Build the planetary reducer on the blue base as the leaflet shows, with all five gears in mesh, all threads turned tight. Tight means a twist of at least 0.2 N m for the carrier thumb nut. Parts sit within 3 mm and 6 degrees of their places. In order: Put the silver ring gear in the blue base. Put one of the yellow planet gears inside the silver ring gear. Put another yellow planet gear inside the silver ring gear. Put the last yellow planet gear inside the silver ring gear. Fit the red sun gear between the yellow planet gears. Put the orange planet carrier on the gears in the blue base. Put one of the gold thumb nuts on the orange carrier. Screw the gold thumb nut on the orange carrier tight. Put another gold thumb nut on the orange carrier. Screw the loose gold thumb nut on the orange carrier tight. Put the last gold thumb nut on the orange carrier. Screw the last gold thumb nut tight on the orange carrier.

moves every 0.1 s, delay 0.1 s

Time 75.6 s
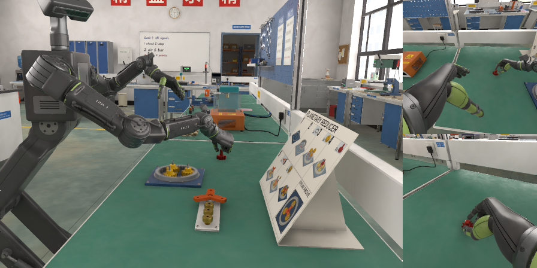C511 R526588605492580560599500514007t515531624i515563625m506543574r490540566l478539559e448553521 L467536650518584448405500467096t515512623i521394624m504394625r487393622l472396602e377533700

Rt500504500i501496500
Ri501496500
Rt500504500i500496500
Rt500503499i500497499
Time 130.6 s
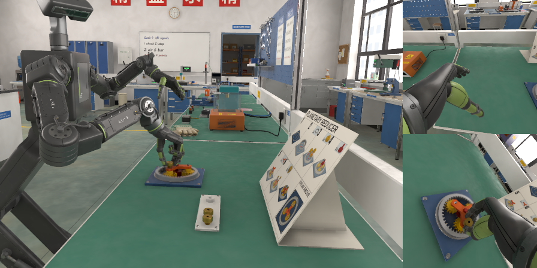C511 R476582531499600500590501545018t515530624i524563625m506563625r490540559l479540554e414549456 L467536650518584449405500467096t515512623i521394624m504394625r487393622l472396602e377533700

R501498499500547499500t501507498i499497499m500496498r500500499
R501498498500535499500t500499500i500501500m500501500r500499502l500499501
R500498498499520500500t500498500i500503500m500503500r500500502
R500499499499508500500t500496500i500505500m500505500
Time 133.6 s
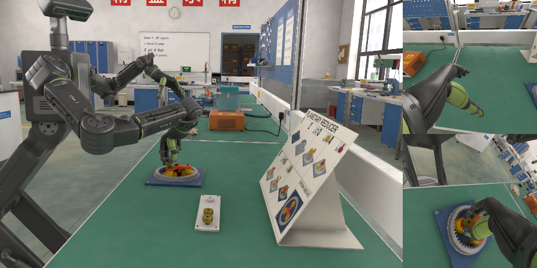C511 R476582532500600501438499578022t515528625i524565625m506564626r491540566l479539559e435544469 L468536650518584449405500467096t515512623i521394624m504394625r487393622l472396602e377533700

R499499499499507500500i500496501m500499500
R499499498499530500500t500506499i499500500m500499499
R499499498500546500500t501514497i499497499m500495498r499500498l500500498
R500499498500554500500t502520495i499493497m500490496r500500497
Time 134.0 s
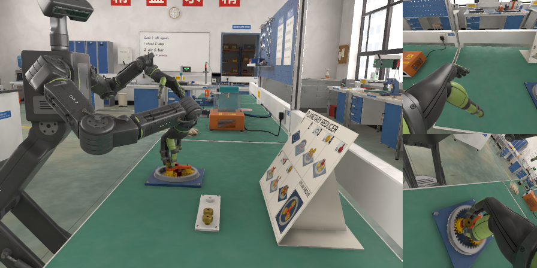C511 R476582532500600500455500589021t514527624i524563626m506563626r491540566l479539559e434545468 L467536650518584448405500467096t515512623i521394624m504394625r487393622l472396602e377533700

R500499499500556500500t503519494i499491497m500489495l501500497
R499499500501554500500t503519494i499489497m499487495r500500497
R499499500501552499500r500500497l501500498e471506487
R499499500500550499500i498490497m499487495l500500498e477516497
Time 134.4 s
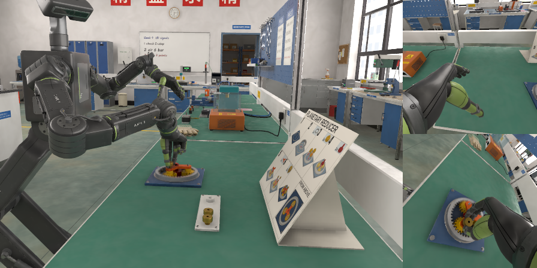C511 R476582531499600500542500591017t515530624i524562625m506562626r490540561l479539556e417545455 L467535650518584449405500467096t515512623i521394624m504394625r487393622l472396602e377533700

R499499500500551500500r500500497l500500498
R499499500500551500500
R499499500500553499500r500501497l500501498e502530524
R500499499500555499500t502516495i498492497m500490496l500500498
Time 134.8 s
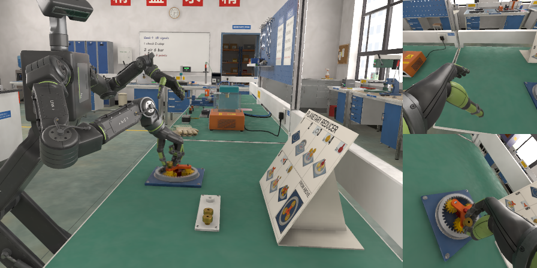C511 R476582531499600500593501537017t515530624i524562625m505562626r491540559l479540554e414554460 L467536650518584449405500467096t515512623i521394624m504394625r487393622l472396602e377533700

R500499499500549500500t501507498i499497499m500496498r499500500l500500499
R500498499500536500500t500499500i500501500m500501500r500499502l500499501
R500498499500511500500t500498500i500503500m500503500
R499499499499486499500t500496500i500505500m500505500
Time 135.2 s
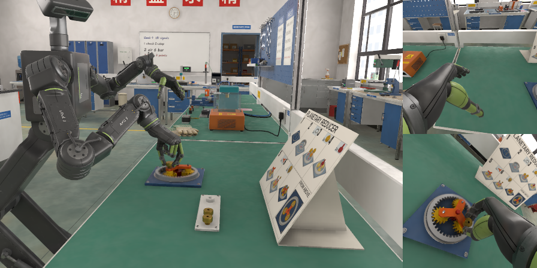C511 R476582532499600501599501487021t514527624i524563625m505563626r490540559l479539553e418563471 L467536650518584448405500467096t515512623i521394624m504394625r487393622l472396602e377533700

R499499499499465499500t501496500i500506500m500507500r500500502l500500503
R499499499500451500500m500505500
R498499500500446500500t500499500i500502500m501502500r500500502l500500503
R499499500501447500500t500501500r500500502l500501503e499465474
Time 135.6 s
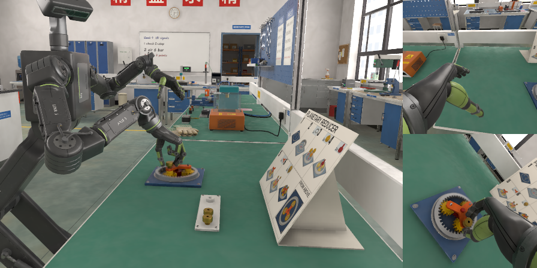C511 R476582531499600499586501551031t515523624i524569625m506570626r491539561l478539556e414552458 L467535650518584449405500467096t515512623i521394624m504394625r487393622l472396602e377533700

R500499500501449500500r500500502l500500502
R500498499501450499500r500500502
R499499499501450500500r500500502l501500501
R499499500501447500500l501500501
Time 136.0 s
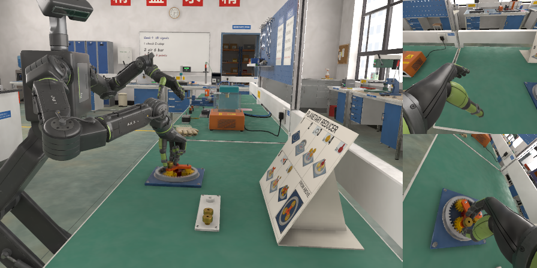C511 R476582531499600499528501596030t515524624i524569625m507569626r491539564l478539558e419545456 L467536650518584449405500467096t515512623i521394624m504394625r487393622l472396602e377533700

R500499500500444500500t500505500i500495500m500494500r499501502
R499499500500443499500
R499499501500445499500t500505500i500495500m500494500
R499499500500456500500t500505500i500495500m500499499
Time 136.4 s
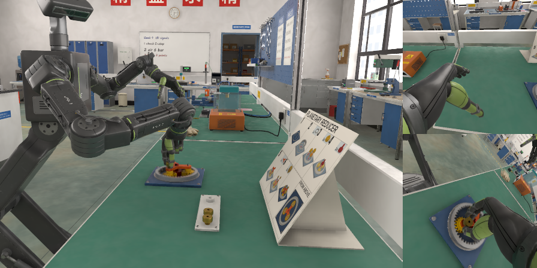C511 R476582531500600500456500590022t515528625i524565625m506565626r490540566l479539559e430545465 L468536650518584449405500467096t515512623i521394624m504394625r487393622l472396602e377533700

R498498500500474500500t499500500i500495500
R498499499500499500500t500502499i500499500m500497499
R499499499500523500500t500511497i499496499m500494499r500500499l500500499
R499499499500542500500t501517495i499495498m499492498r500500497l500500497
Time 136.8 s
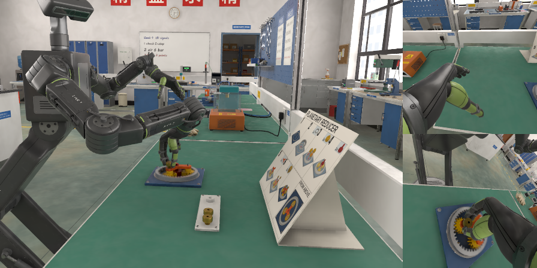C511 R476582532500600500437499578021t515527625i524563626m507563625r490540566l479539559e437545472 L467536650518584448405500467096t515512623i521394624m504394625r487393622l472396602e377533700

R500499499500553500500t502517495i499494498m499492497
R500499499500557500500t503518494i499493497m499491496r500500497
R500499499500557500500t503519494i499492497m500490496r500500497l501501498
R499499500501553500500t503520494i498491497m500489496l501501498e470505484
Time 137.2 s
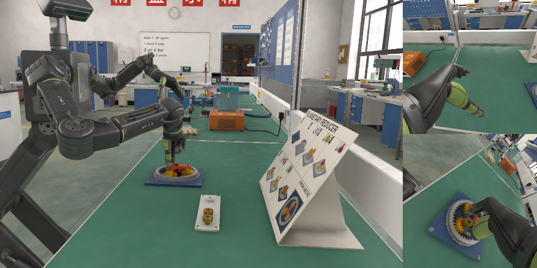C511 R476582531499600499520501598018t515530624i524563625m506563625r490540562l479540556e421545457 L467535650518584449405500467096t515512623i521394624m504394625r487393622l472396602e377533700

R499498500501551499500r500500497l501501498e475516496
R499498500500552499500r500501497l500500498
R500499500500552500500l500500498
R500499500500554500500e501529524
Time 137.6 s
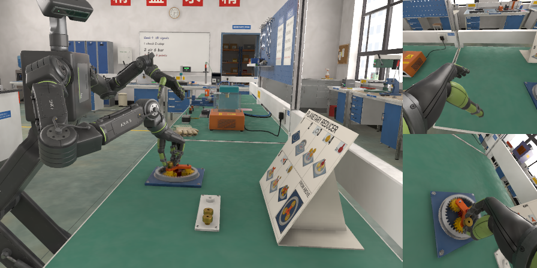C511 R476582531499600500582501557018t515530624i524563625m506563625r490541559l479540553e413552457 L467535650518584449405500467096t515512623i521394624m504394625r487393622l472396602e377533700

R500499499500556500500t502517495m500490496r500501498l500500498
R500498499500550499500t501508498i499496499m500496498r500500499l500500499
R500498499499538500500t499500500i500501500m500501500r500500501l500500501
R500498499499523500500t500498500i500503500m500503500
